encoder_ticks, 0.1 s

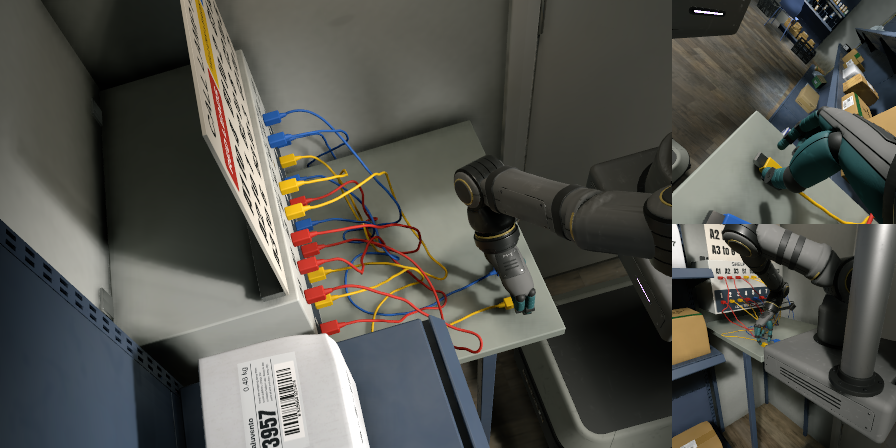R joints 124 -64 109 127 91 95 -156, 344 57 868, -7 0 -100, -1 100 0, 16, tips 13 19 104, 13 60 105, 5 36 62. Torso joints 579. Base. Camera 565 491 1883, 2 -54 -84, -96 22 -17
3462,1322,3294,3495,3081,3129,273,16,13,19,104,13,60,105,5,36,62,579,0,0,2048

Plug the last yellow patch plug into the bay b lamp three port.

3482,1310,3302,3456,3060,3143,310,16,13,20,104,13,59,105,5,36,62,579,0,0,2048
